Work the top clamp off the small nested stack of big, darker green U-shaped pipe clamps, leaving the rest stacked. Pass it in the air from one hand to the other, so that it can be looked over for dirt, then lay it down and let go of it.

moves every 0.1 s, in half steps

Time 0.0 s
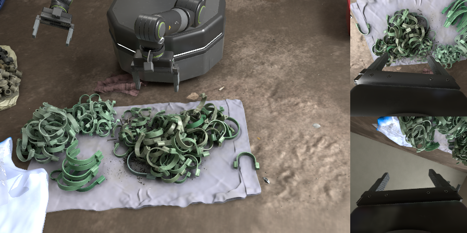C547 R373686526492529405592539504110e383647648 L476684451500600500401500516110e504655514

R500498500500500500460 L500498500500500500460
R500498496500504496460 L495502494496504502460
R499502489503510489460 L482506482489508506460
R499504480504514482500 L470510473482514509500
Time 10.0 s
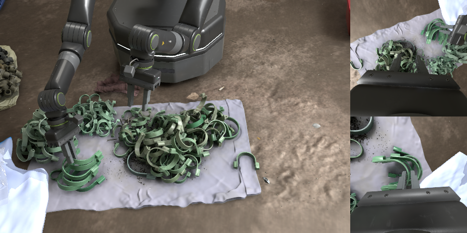C547 R402736422515590458464465413011e402676517 L461690437482595474409493540038e499676506

R501498502500500500497
hold
R500496500498500501497
hold
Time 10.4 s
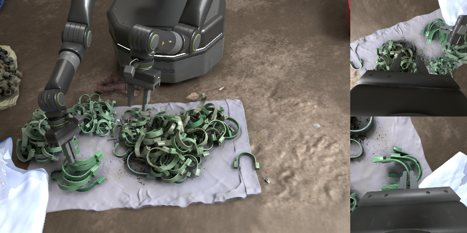C547 R402736422515589458464465413006e402676517 L461690437482595474409493540038e499676506

R501498502
R501498502500500500506
hold
hold
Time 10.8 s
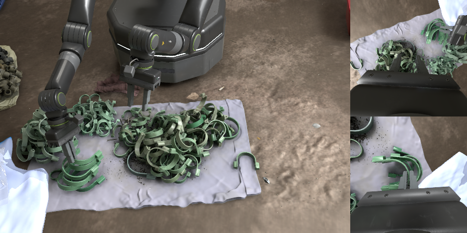C547 R402736422515589458464465413005e402676517 L461690437482595474409493540038e499676506

hold
hold
hold
R505476504
R511452508502502499500 L499498498498502501500
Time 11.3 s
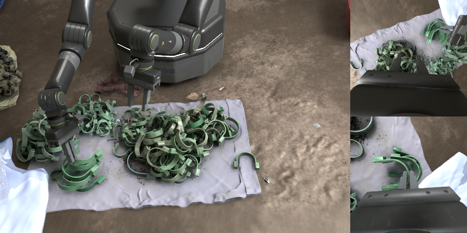C547 R402734422515589458464465413006e402677518 L461690437482595474409493540038e499676506

R522436507508508494500 L492500493493506504500
R533426503513514486500 L482502487488512506500
R548422493516518483500 L474502480483516511500
R561422482518520482500 L468500474478520514500
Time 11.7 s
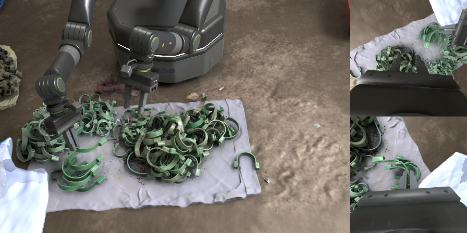C547 R409719423519591463453476415006e403674515 L457690434475591468413493548038e499677507

R565424478519522481500 L467502472475520513500
R565426478519520481500 L468504474477520512500
R554438483515516485500 L476506479480516510500
R541452488511514490500 L484506486484512508500
